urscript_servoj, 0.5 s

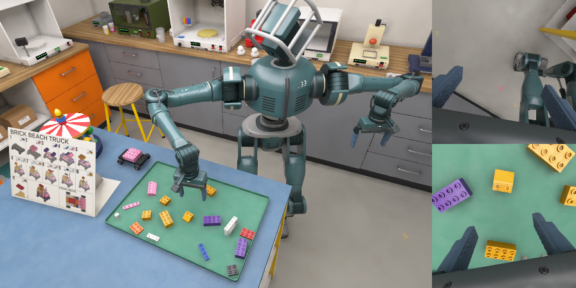R joints 106 69 -112 102 -87 82 45, 437 -377 86, -1 -1 -100, -24 -97 1, 77. L joints 134 96 -120 144 -82 102 -130, 249 328 148, 1 1 -100, 0 -100 -1, 110. Torso joints 385. Base. Camera 1091 -248 906, -75 -3 -66, 0 100 -5
servoj([1.8429, 1.2077, -1.9571, 1.7803, -1.5107, 1.4334, 0.7926]) # right
rq_move(76) # right
servoj([2.3415, 1.6793, -2.0926, 2.5171, -1.4226, 1.7779, -2.2685]) # left
rq_move(0) # left
set_torso([0.385])
set_base([0.000, 0.000, 0.0000])

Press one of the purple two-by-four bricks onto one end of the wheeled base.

servoj([1.7648, 0.9159, -1.9396, 1.5865, -1.4617, 1.3598, 0.6168]) # right
servoj([2.3424, 1.6806, -2.0914, 2.5185, -1.4210, 1.7792, -2.2679]) # left
